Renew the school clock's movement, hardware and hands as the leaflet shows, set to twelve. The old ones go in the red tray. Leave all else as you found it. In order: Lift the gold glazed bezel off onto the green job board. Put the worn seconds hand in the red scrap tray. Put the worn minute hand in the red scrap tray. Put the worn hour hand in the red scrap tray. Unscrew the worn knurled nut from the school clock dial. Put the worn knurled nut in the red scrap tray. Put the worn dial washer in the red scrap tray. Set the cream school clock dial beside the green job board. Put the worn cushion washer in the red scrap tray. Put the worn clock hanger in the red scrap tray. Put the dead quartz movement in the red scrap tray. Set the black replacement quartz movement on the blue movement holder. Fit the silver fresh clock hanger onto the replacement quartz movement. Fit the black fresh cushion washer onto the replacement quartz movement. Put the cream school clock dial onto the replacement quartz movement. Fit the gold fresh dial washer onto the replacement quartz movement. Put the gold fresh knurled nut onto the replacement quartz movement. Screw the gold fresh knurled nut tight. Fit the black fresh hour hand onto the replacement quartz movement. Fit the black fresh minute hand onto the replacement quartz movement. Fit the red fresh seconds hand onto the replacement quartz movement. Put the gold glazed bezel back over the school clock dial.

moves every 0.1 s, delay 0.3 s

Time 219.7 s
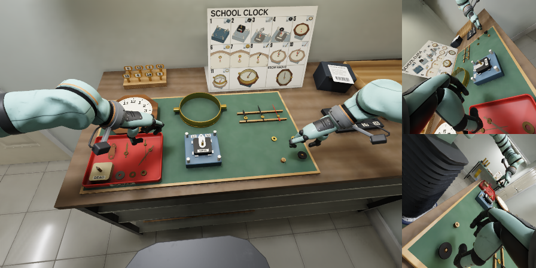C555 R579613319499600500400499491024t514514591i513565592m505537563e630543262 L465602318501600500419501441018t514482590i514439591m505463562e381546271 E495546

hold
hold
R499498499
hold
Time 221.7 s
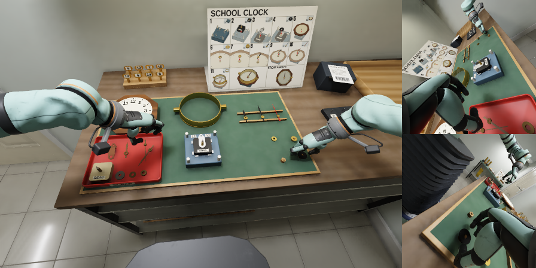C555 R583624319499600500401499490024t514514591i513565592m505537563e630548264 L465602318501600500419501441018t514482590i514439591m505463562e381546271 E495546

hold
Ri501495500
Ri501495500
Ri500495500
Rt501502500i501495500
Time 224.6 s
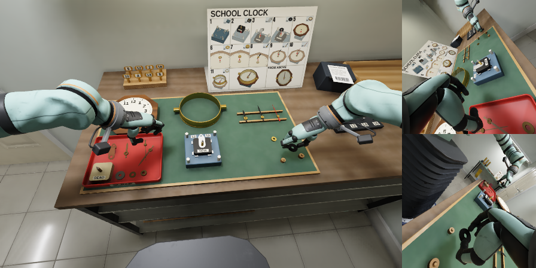C555 R568613320500600500401500490013t514521591i514555592m505537558e628545266 L465602319501600500419501441018t514482590i514439591m505463562e381546271 E495546

R450489502
R449493502
R449496501
R449498501
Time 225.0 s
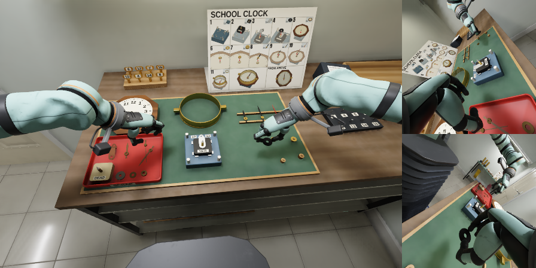C555 R547607321500600500401500490013t514521591i514555592m505537558e623547276 L465602319501600500419501441018t514482590i514439591m505463562e381547271 E495546

R449498502
R450498501t501502499i501496499m500500499e464505530
R454499501t500502499
R459499501t500502500m500500505
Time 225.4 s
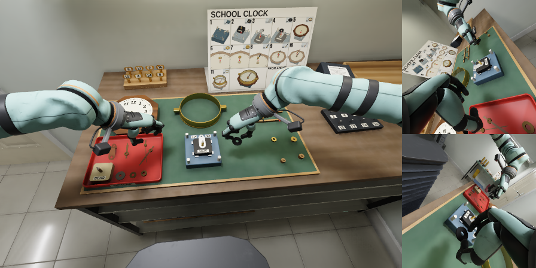C555 R524606322500600500401500490011t514522590i515553592m505537558e612552290 L465602319501600500419501441018t514482590i514439591m505463562e382546271 E495546

R471502501t500504501i500496501
R485506500t500504501m500500504
R495504499t500504500i500495500
Rt501504500i501495500
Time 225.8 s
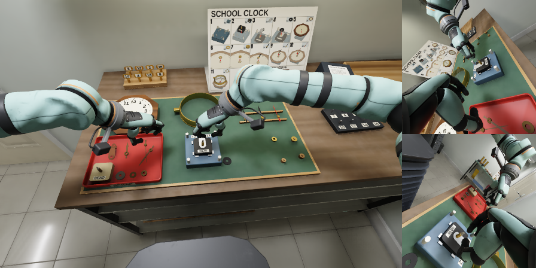C555 R505605322500600500401500490007t514524590i515550591m505537560e597553301 L465602318501600500419501441018t514482590i514439591m505463562e382546271 E495546

Rt501504500i501495499
Rt500504500
R505497498t500504500
R512495496500502500500t500504500
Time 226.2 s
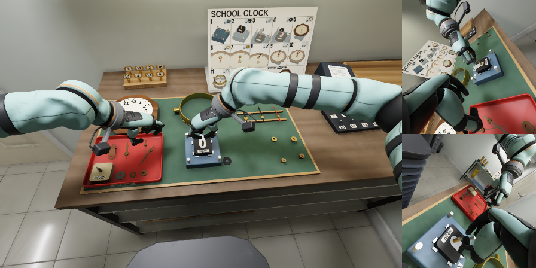C555 R502607323499600500401499490000t515529591i516545592m505537562e593555303 L465602318501600500419501441018t514482590i514439591m505463562e382546271 E495546

R516495494500510500500t500504500
R516497494500523500500t500505500
R515498494500531500500t500502498i500497498m500500499
R515499493500534500500t500502498i500497498m500500498
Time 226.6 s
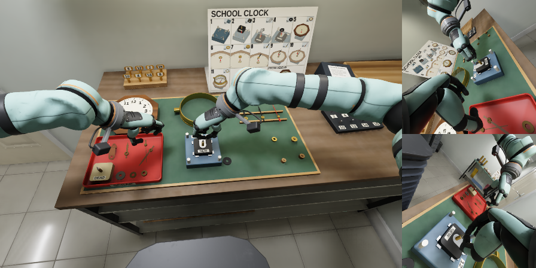C555 R506606322499600500400499494000t515533591i516543591m505537562e596554301 L465602318501600500419501441018t514482590i514439591m505463562e382546271 E495546

R515499492500535500500m500500497
R514499493500536500500m500500497
R514499494500536500500
R514499494500536500500m500500498
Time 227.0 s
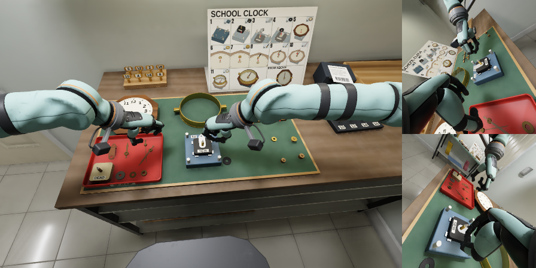C555 R512606319500600500408499539000t514533591i516543591m505537561e604550297 L465602318501600500419501441018t514482590i514439591m505463562e381546271 E495546

R514500493500536500500
R513501493500536500500
R512502494500534499500
R510504495500530499500t501502499
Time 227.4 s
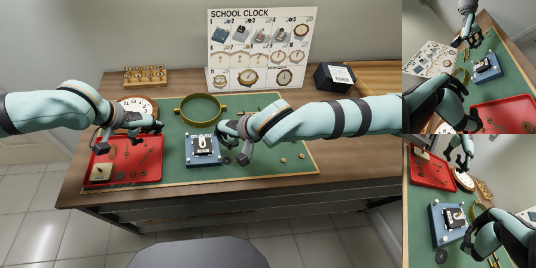C555 R518606317499600501437499577000t514533590i516542591m505537558e607551294 L465602318501600500419501441018t514482590i514439591m505463562e382546271 E495546

R506513495500521499500
R502524496
R500528497500502499500t500501499
R499524498i501498499
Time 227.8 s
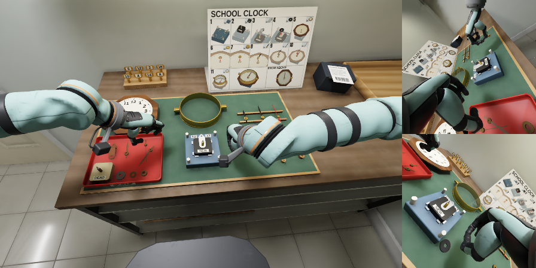C555 R523608315499600501486499599000t515533591i516542591m506537558e602554298 L465602318501600500419501441018t514482590i514439591m505463562e382546271 E495546

R499515499
hold
Ri500499499
R500499499
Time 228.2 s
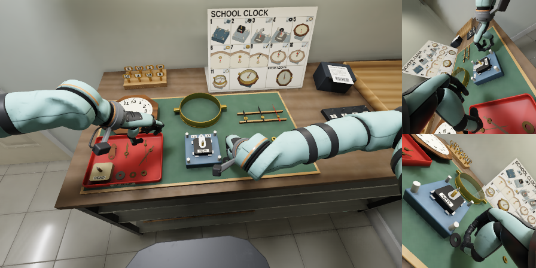C555 R523619314500600501490499600000t515533590i516542591m505537557e599562298 L465602318501600500419501441018t514482590i514439591m505463562e382546271 E495546

R500499499
R500499499t500499500i500501500
R500500499t500491502i499511502m500500502
R500501500t499484501i498520501m500500504
R500501500t499483501i497520500m500500505
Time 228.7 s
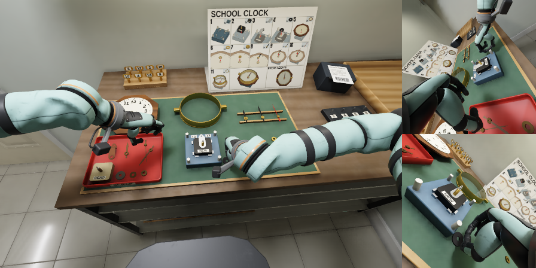C555 R523620314500600501490499600000t515533590i517542591m505537557e599563298 L465602318501600500419501441018t514482590i514439591m505463562e382546271 E495546

R500501499t499488499
R500501499
R500501499
R500501499
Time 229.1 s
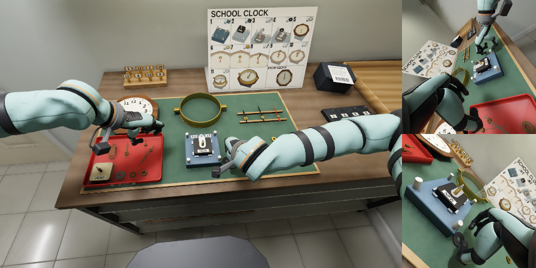C555 R523621314500600501490499600019t514517592i514562592m505537562e599564298 L465602318501600500419501441018t514482590i514439591m505463562e382546271 E495546

R500501499
R500501499
R500501499
R500501499
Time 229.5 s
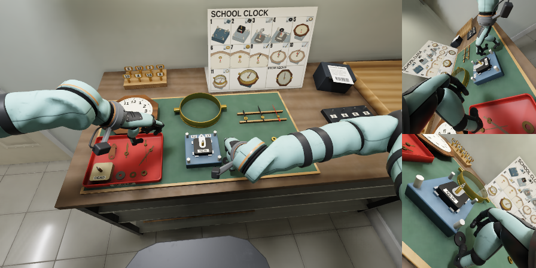C555 R523623314500600501490499600024t513514591i513565591m505537563e599565298 L465602318501600500419501441018t514482590i514439591m505463562e382546271 E495546

R500502499
R500502499
R500502499
R500504499
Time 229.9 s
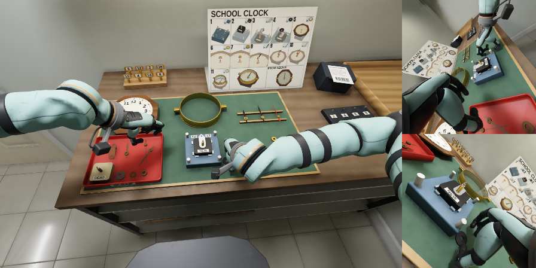C555 R523624314500600501490499600025t513514591i513565591m505537563e599566298 L465602318501600500419501441018t514482590i514439591m505463562e382546271 E495546

R500506499
R501507499
R501505499
hold
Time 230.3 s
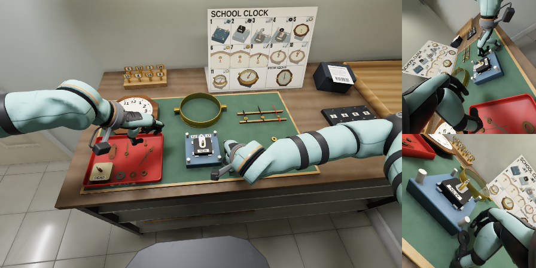C555 R523626315500600501490499600025t513514591i513565591m505537563e599567297 L465602318501600500419501441018t514482590i514439591m505463562e382546271 E495546

hold
Rt500503500i500497500
Rt500505500i500495500
hold
Ri501495500
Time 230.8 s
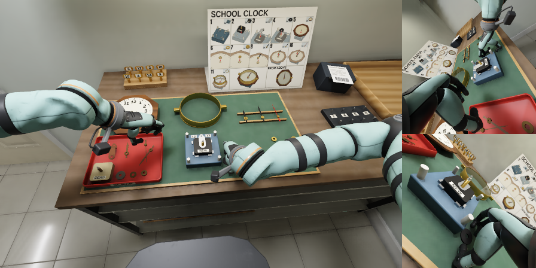C555 R523628315500600501490499600025t513514590i513565591m505537563e599568297 L465602319501600500419501441018t514482590i514439591m505463562e382546271 E495546

Rt501502500
Ri501496501
Rt501502501i500496501
Rt501503501i500496501
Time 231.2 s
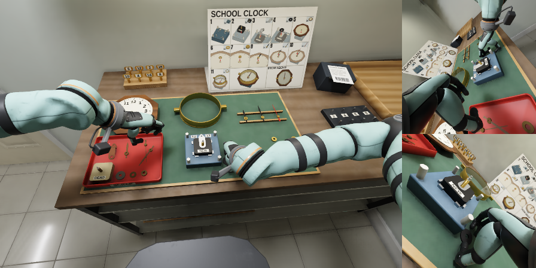C555 R523628315500600501490499600019t513518590i514561591m505537563e599568297 L465602319501600500419501441018t514482590i514439591m505463562e382546271 E495546

Rt500504500i500495500
Ri501495500
Rt500501500i500499500
Rt500501499i500498499m500500499
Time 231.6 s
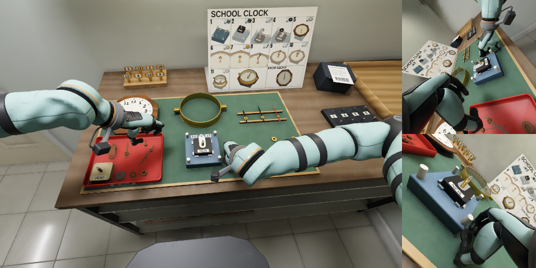C555 R523627315500600501490499600015t514519591i514558591m505537563e599568297 L465602319501600500419501441018t514482590i514439591m505463562e382546271 E495546

Rt500503499i500496499m500500497
hold
Rm500500497
R500497499m500500497
R500494499
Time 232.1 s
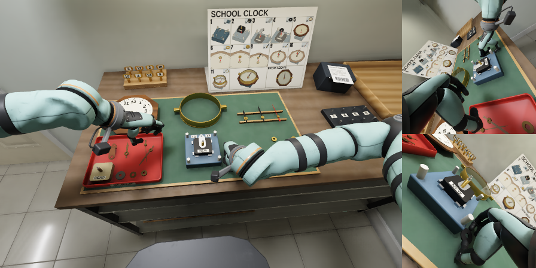C555 R523628315500600501490499600014t514521590i514557591m505537561e599568297 L465602319501600500419501441018t514482590i514439591m505463562e382546271 E495546

R501492499t501504499i501495499m500500498
R501490499
R500488499t501505498i501494498m500500498
R500488499t500506498i501493497m500500498
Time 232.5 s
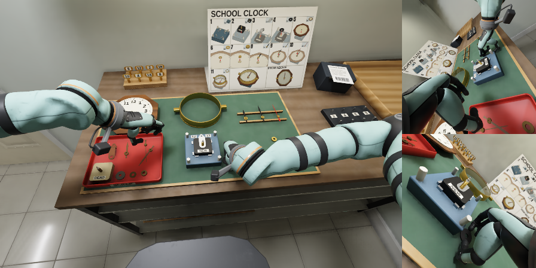C555 R523626315500600501490499600013t514521591i514556592m505537558e599568297 L465602318501600500419501441018t514482590i514439591m505463562e382546271 E495546

R500492499
Rt500507498m500500498
hold
hold
